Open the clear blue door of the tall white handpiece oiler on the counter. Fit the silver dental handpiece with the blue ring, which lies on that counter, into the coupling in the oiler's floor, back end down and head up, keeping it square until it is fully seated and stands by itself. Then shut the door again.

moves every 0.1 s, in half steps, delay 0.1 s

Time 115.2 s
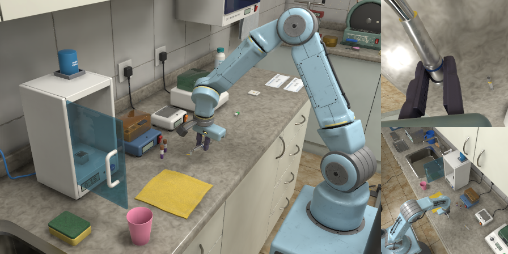C529 R512664520489599504421489560018e577560506

R465454473480518529500
R460456470480520529500e532492509
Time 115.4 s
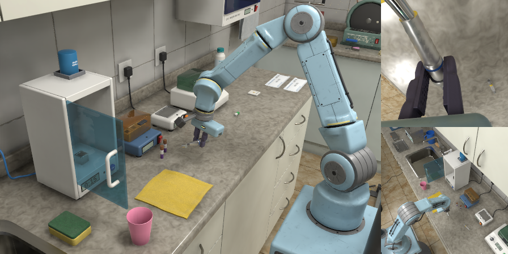C529 R508659517479598498426485566018e581558506

R457462467482520529500e523494508
R453466462483520528500e515496502
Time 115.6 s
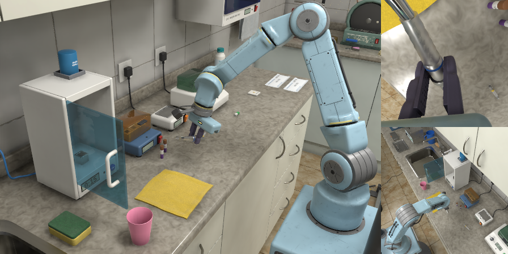C529 R503655514468595493434483573018e583558507

R450470461483522528500
R448474459483522528500
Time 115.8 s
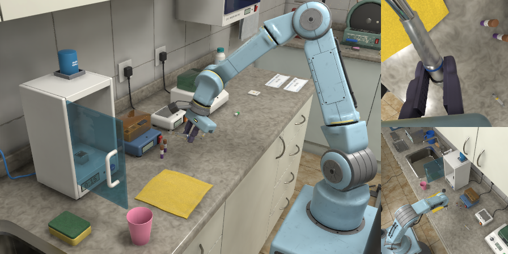C529 R498652509458590491442481579018e584557506

R445478458485522527500
R445482456485524527500
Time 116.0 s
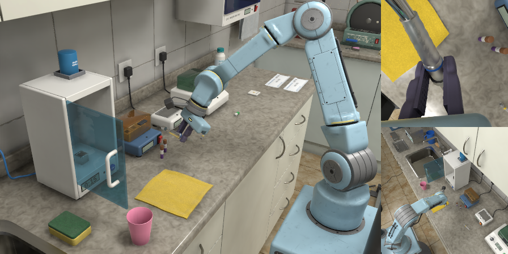C529 R492649505448585490451480585018e584557505

R443486457485524527500
R443488457485524527500
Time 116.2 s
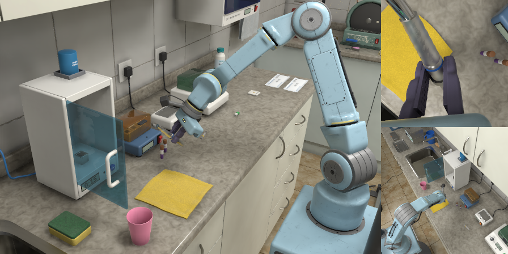C529 R486647500439579490461481590018e581557504

R441490457487524527500
R442490459489524526500
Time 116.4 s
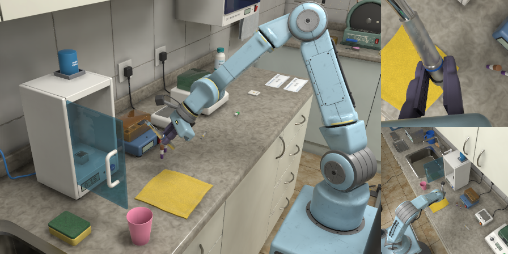C529 R480646495431572493471482594018e578558502

R442492461487524527500
R445492463487524527500
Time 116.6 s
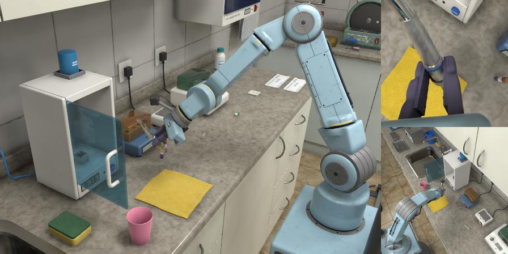C529 R473645491423564496482484597018e573559500

R444492467489526526500e450512465
R442492468492528528500e446514460
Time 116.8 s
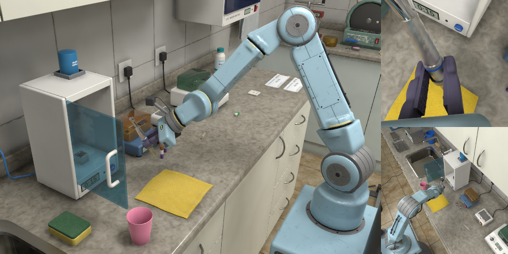C529 R467644488417556501493488599018e568560497

R443494471494528527500
R445494477494528527500
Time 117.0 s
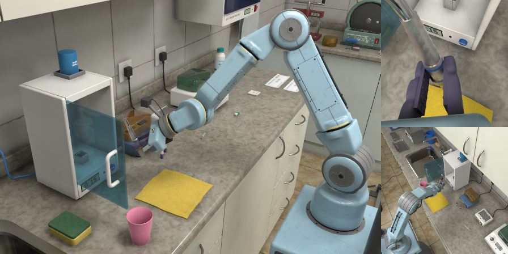C529 R461643485413548509505490599018e562562493

R446494481496528526500
R448494487496528526500
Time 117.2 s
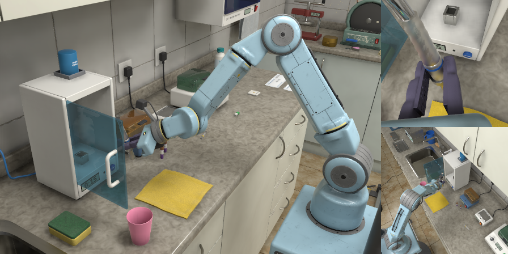C529 R455642483410539517516494599018e557565490

R451494490497528524500
R456496494498526521500
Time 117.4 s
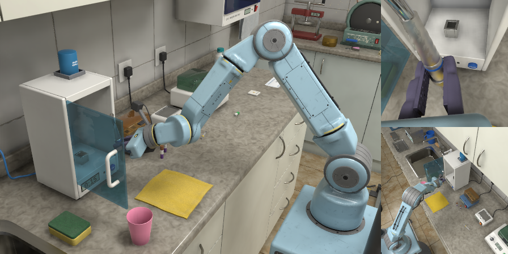C529 R450641482409531526527497596018e551569488

R462498499500522519500
R473498502498516515500
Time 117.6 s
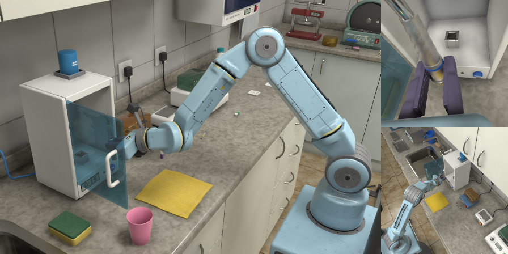C529 R445641482409525534535500594018e546572486

R484498503499510511500
hold
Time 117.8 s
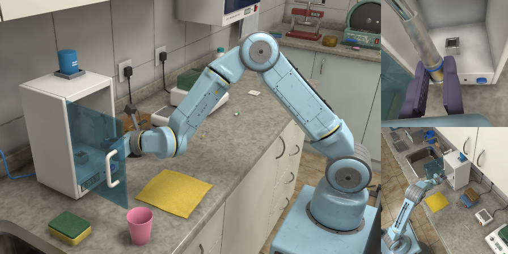C529 R444641482410522537539502592018e544574485

R496500501
hold
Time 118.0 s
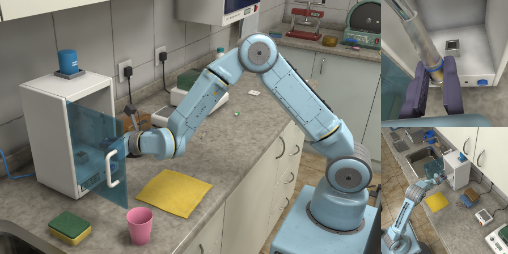C529 R443641482410521538539502592018e544574485

hold
R490502507
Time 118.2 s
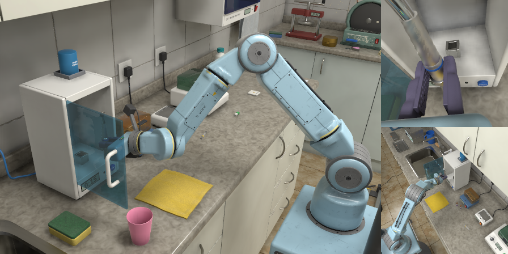C529 R443641482410521538539502592018e544574485

R474504516
R451506530502502499500
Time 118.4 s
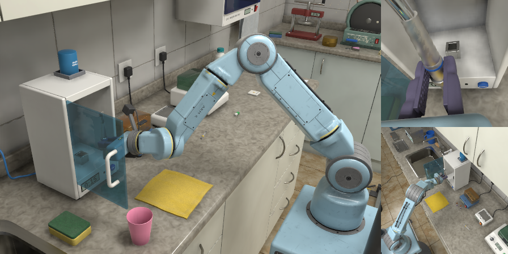C529 R440641484410521538539502592018e542576486

R436506538
R431510540502500499500
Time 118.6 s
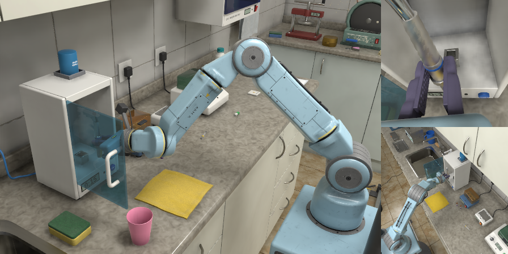C529 R433642488410521539540501592018e539580487

R435510541
R447510533
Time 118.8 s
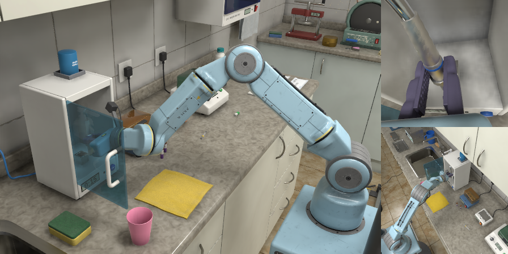C529 R426643492410521539540500592018e535584488

R461510524
R475508514
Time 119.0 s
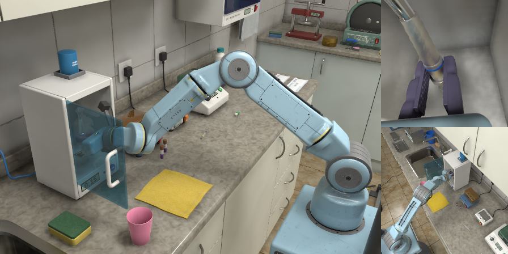C529 R421644495410521539540500592018e533588489

R486506508
hold
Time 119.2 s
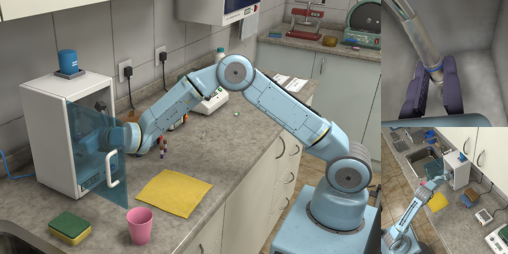C529 R420645496410521539540501592018e532590490

hold
hold
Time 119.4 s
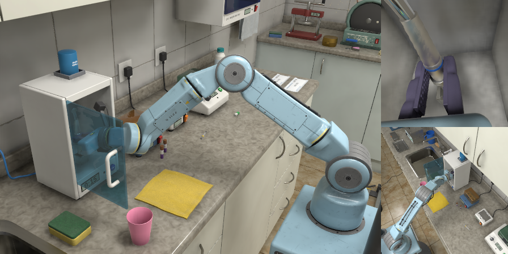C529 R420645496410521539540501592018e532590490

hold
R501502498502498499500
R501504498
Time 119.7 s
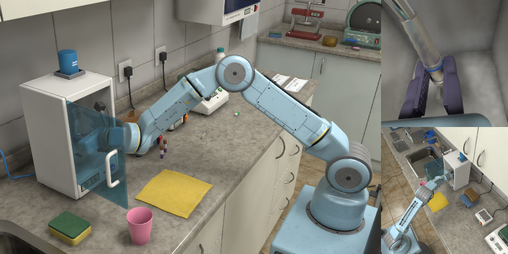C529 R420645496410521538539500592018e532590490

R499506498
R500508500
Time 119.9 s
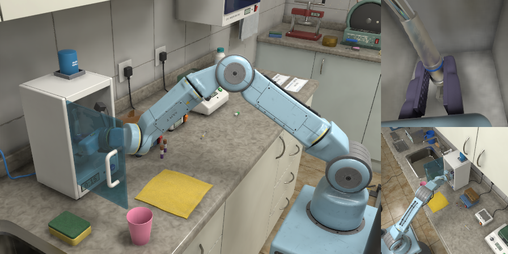C529 R420646496410521538539500592018e532590490

R500510500
R500510500
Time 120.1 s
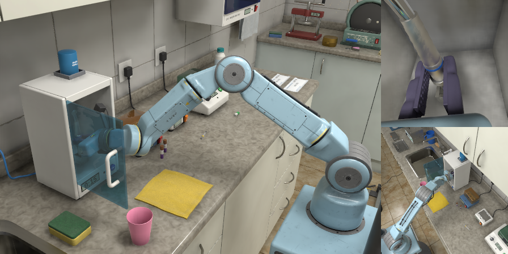C529 R420647496410521538539500592018e531591490

R500512500
R500512500
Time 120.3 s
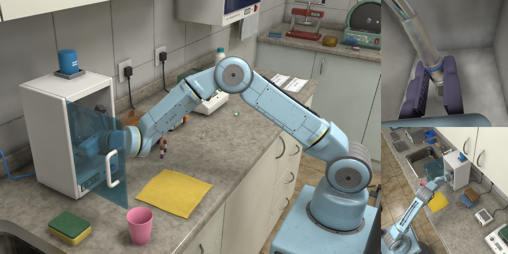C529 R420648496410521538539500592018e531591490

R500512500
R500510500
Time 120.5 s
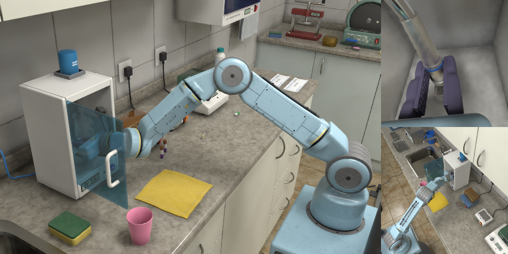C529 R420650496410521538539500592018e531592491

R502510499
R502512499
